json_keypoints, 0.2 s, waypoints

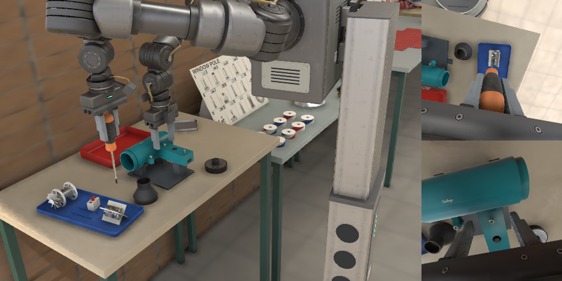R 499 27 110, 0 0 -100, -18 -98 0, 62. L 470 320 273, -1 -1 -100, 19 98 -1, 29. Base. Camera -284 1199 791, 42 -80 -44, -90 -44 -4
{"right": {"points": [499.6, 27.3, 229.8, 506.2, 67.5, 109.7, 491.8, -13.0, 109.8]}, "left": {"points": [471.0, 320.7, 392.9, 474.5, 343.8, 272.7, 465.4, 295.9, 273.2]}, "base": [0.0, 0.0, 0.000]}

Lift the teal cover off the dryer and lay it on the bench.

{"right": {"points": [499.0, 26.8, 209.8, 506.4, 67.4, 89.9, 491.6, -12.9, 89.6]}, "left": {"points": [471.2, 320.6, 392.3, 472.1, 329.8, 272.2, 468.3, 309.9, 272.4]}, "base": [0.1, 0.0, 0.001]}
